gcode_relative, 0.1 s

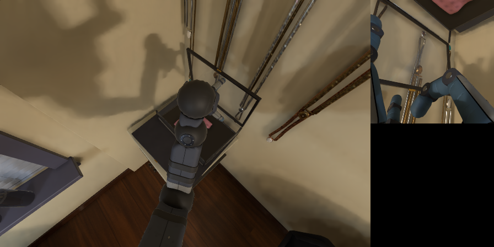R 572 127 340, 61 13 -78, 23 92 33, 138, tips 0 -92 144, -21 0 94, 0 62 147, -92 0 144. Base. Camera 258 31 753, 43 23 -87, 47 -88 0

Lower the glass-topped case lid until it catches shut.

G91 G1 X0.0 Y0.0 Z0.0 A0.0 B0.0 C0.0 S101.7
M100 (thumb) 0.0 17.0 5.0
M100 (middle) 0.0 -3.0 0.0
M100 (ring) 6.0 0.0 3.0
